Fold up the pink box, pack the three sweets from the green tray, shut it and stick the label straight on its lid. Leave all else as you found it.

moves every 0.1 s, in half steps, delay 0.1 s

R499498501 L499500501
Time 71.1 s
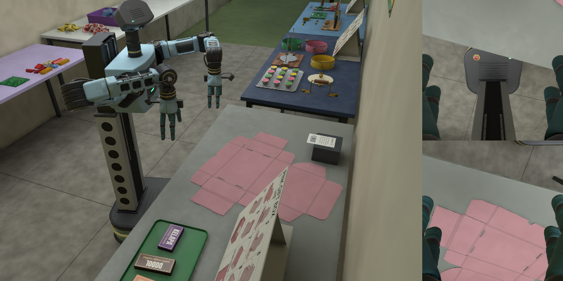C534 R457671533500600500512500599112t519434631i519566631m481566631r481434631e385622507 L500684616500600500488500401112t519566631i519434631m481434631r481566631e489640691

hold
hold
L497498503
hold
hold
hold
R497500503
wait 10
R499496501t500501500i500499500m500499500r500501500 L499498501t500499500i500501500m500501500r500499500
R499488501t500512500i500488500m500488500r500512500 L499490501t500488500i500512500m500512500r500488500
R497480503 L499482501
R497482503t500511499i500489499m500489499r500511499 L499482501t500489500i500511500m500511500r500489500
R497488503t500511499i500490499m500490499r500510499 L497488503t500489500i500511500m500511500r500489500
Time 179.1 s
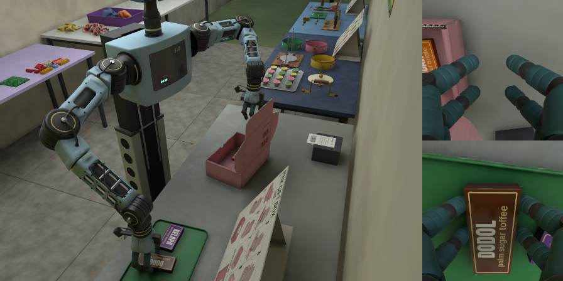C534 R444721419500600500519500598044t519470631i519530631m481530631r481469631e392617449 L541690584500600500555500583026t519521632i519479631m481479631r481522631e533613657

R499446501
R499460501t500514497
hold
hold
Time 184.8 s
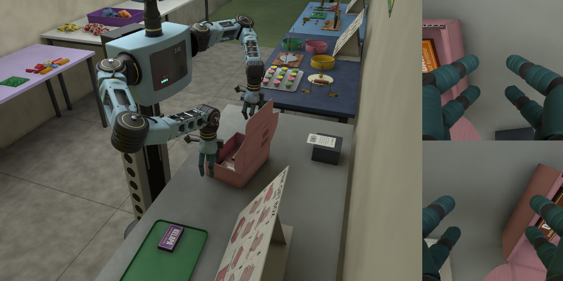C534 R491696499501600500516500599072t519456631i519544631m481544631r481456631e434621449 L541690584500600500555500583026t519521632i519479631m481479631r481522631e532613657

R458506427499448501500
R461506430499448501500
R462506431499450501500
R462506431499450501500
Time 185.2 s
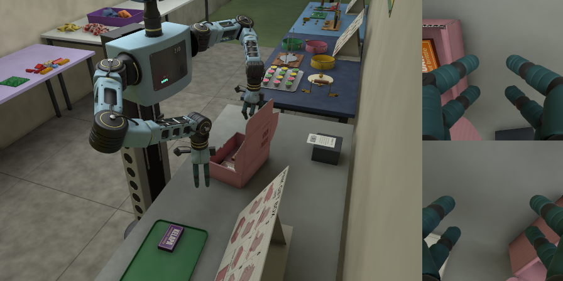C534 R484697487500600500487500599072t519456631i519544631m481544631r481456631e423618446 L541690584500600500555500583026t519521632i519479631m481479631r481522631e533613657

R462506431499450501500
R462506431500450500500
R462506431499450499500
R462506431499448499500
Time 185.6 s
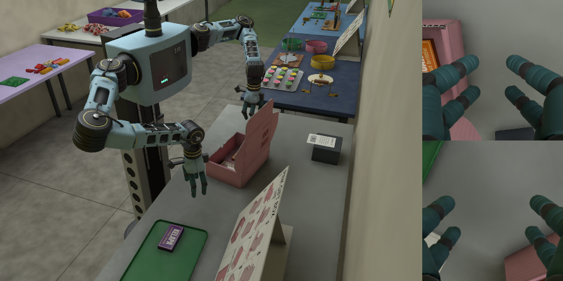C534 R479698476500600500461500592072t519456631i519544631m481544631r481456631e413616445 L541690584500600500555500583026t519521632i519479631m481479631r481522631e533613657

R462506431497448500500
R462508431499448501500
R462512431499450501500
R462518428500450500500
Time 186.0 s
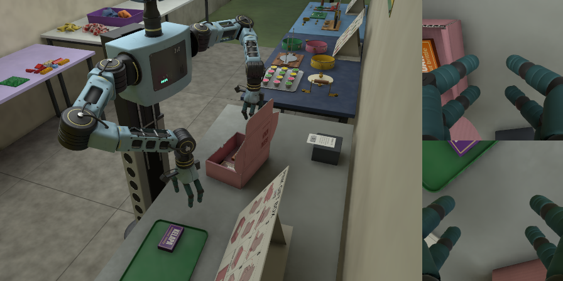C534 R473700466500600500437500577072t519456631i519544631m481544631r481456631e404615446 L541690584500600500555500583026t519521632i519479631m481479631r481522631e533613657

R461526427499450499500
R459534426499448499500
R459540426499448499500
R458544424497448500500e480496504
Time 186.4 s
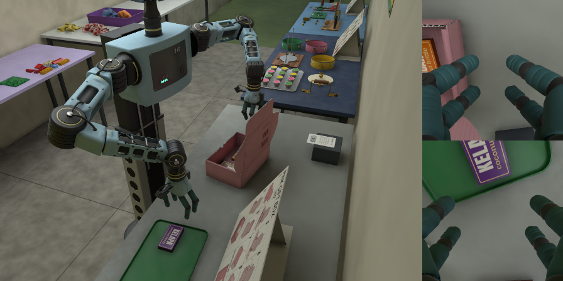C534 R467704454500600500418500557072t519456631i519544631m481544631r481456631e398615447 L541690584500600500555500583026t519521632i519479631m481479631r481522631e533613657

R461542427497452500500
R470530446497464500500
hold
hold
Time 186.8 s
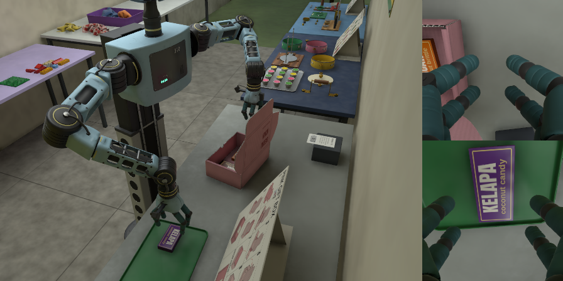C534 R461710444500600500406500535072t519456631i519544631m481544631r481456631e396614447 L541690584500600500555500583026t519521632i519479631m481479631r481522631e533613657

R496500499500498500500
hold
hold
hold
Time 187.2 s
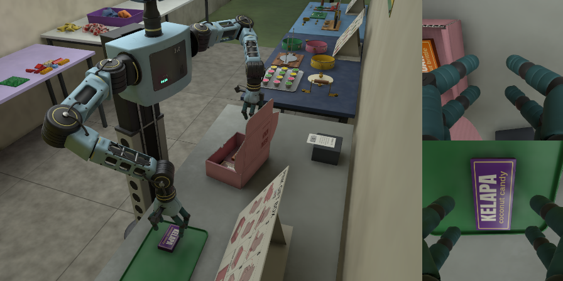C534 R461711443500600500406500534072t519456631i519544631m481544631r481456631e396614447 L541690584500600500555500583026t519521632i519479631m481479631r481522631e533613657

R497522500t500505500i500495500m500495500r500505500
R494544497
R491562498t500505500i500495500m500495500
R491564498t500505500i500495500m500495500r500505500
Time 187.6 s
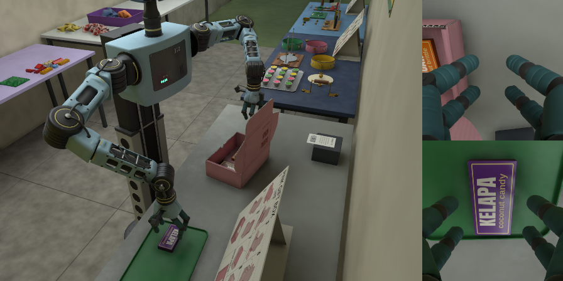C534 R460716442500600500406500534063t519460631i519540631m481540631r481460631e398616447 L541690584500600500555500583026t519521632i519479631m481479631r481522631e533613657

R493546499t500505500i500495500m500495500r500505500
Rt500505500i500495500m500495500r500505500
R497508500t500505500i500495500m500495500r500505500
Rt500505500i500495500m500495500r500505500
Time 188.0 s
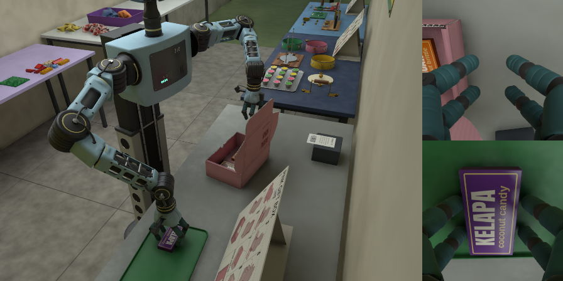C534 R459722442500600500406500534052t519466631i519534631m481534631r481466631e400618447 L541690584500600500555500583026t519521632i519479631m481479631r481522631e533613657

Rt500505500i500495500m500495500r500505500
Rt500500499i500501500m500499500r500501500
Rt500506499i500491499m500491499r500509499
R499498501t500512497i500482496m500482496r500518496
R499482501t500517496i500475493m500475493r500525493
R499466501
R499450501
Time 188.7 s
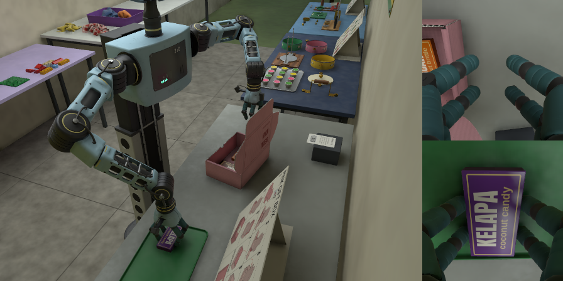C534 R459721442500600500406500534046t519470631i519532631m481531631r481469631e399617447 L541690584500600500555500583026t519521632i519479631m481479631r481522631e533613657

R499448501t500515497i500476494
R499460501
hold
hold
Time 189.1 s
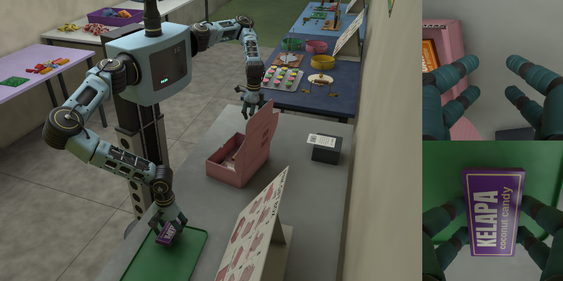C534 R459714442500600500406500534046t519470631i519532631m481531631r481469631e396615448 L541690584500600500555500583026t519521632i519479631m481479631r481522631e533613657

hold
hold
R516474536500504500500
R534450570500508500500
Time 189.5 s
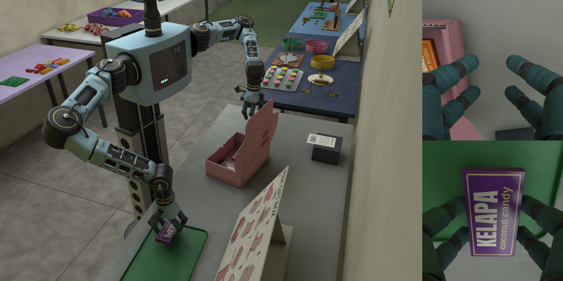C534 R460713443500600500406500534046t519470631i519532631m481531631r481469631e396615448 L541690584500600500555500583026t519521632i519479631m481479631r481522631e533613657

R549430601500510500500
R554426613500512500500
R557432619500512500500e556492488
R559442623501512501500e571492486
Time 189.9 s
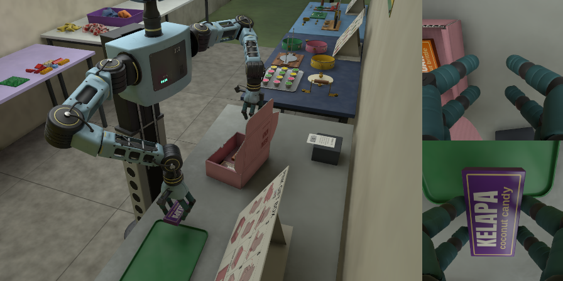C534 R468702459500600499408501540046t519470631i519532631m481531631r481469631e400614446 L541690584500600500555500583026t519521632i519479631m481479631r481522631e533613657

R561456627501512501500e591496488
R561470630501514501500e607506494
R564480632500514500500e620508501
R565486634501514499500
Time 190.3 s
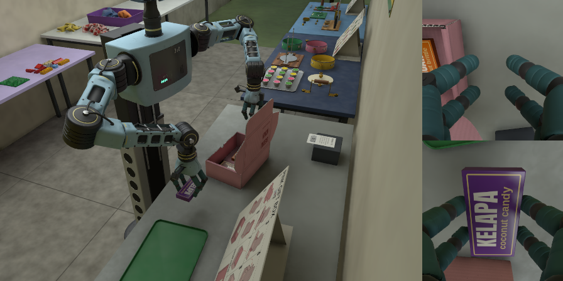C534 R478696479499600499411500546046t519470631i519532631m481531631r481469631e416614445 L541690584500600500555500583026t519521632i519479631m481479631r481522631e533613657

R567488632501512499500
R571492631503510500500
R576494628503508500500
R582498624501506499500
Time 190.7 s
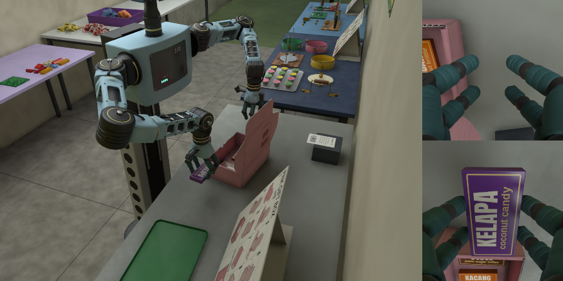C534 R490695499499600499414500552046t519470631i519532631m481531631r481469631e437618449 L541690584500600500555500583026t519521632i519479631m481479631r481522631e533613657

R587500618501504499500
R591502617501504499500
R591502614e611516589
R593502615
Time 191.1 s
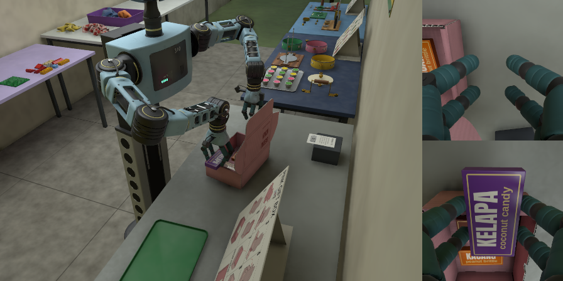C534 R505695517499600499416499554046t519470631i519532631m481531631r481469631e457622461 L541690584500600500555500583026t519521632i519479631m481479631r481522631e533613657

R591504614501504496500
R590510610
R574534591
R553564567
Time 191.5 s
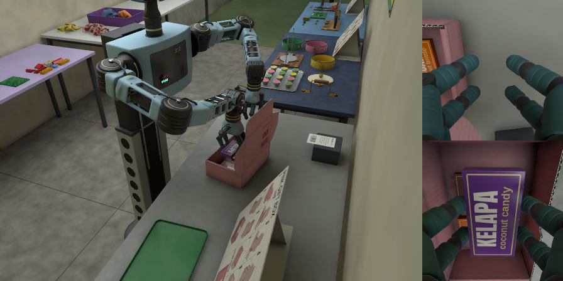C534 R519697535499600500417499555046t519470631i519532631m481531631r481469631e471625478 L541690584500600500555500583026t519521632i519479631m481479631r481522631e533613657

R530592538
R514606515
R504596501
R500576497500500497500
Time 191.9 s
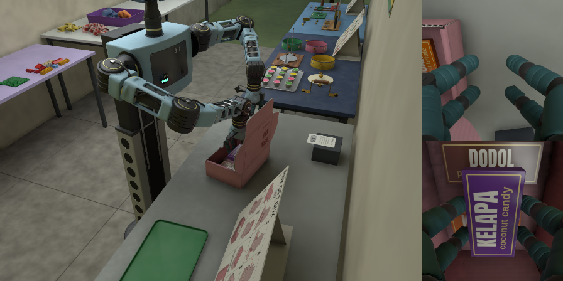C534 R523712540499600500417499555046t519470631i519532631m481531631r481469631e473633487 L541690584500600500555500583026t519521632i519479631m481479631r481522631e533613657

R498546496
R497524497
hold
R497502497500500500500
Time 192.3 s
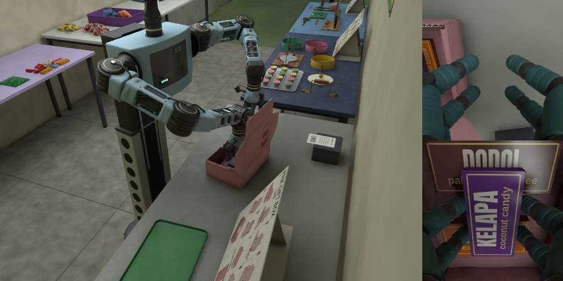C534 R523718540500600500417500555046t519470631i519532631m481531631r481469631e472636489 L541690584500600500555500583026t519521632i519479631m481479631r481522631e533613657

hold
hold
hold
R497478497t500507499i500488498m500488498r500512498e504484493 L491494492500514500500
R497452497t500501500i500501500m500501500r500501500e506470484 L484492485500530500500
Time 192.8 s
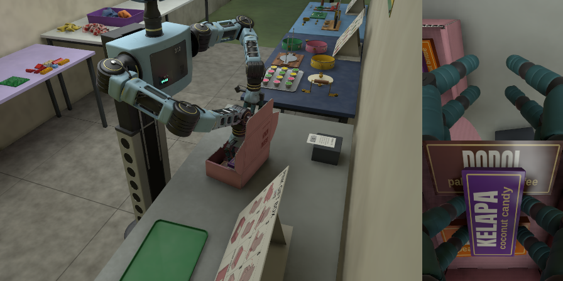C534 R523718540500600500417500555046t519470631i519532631m481531631r481469631e473635489 L541690584500600500555500583026t519521632i519479631m481479631r481522631e533613657

R496412496t500498500i500502500m500502500r500498500 L478488477500542500500
R490386491t500496500i500504500m500504500r500496500 L476488476500548500500
R467386468t500494500i500504500m500504500r500495500 L476486473499548499500
R440402444 L475486474499548499500
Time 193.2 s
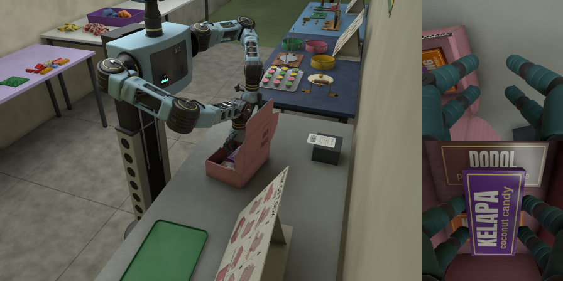C534 R523705539500600500417500555053t519466631i519535631m481535631r481466631e473628483 L539689581500600500572500569026t519521632i519479631m481479631r481522631e535614654

R418426418i500501500 L476486473500548500500
R403444405 L476486473500550500500
R397454397e412460391 L476486473500550500500
R392460395 L476486476500548500500
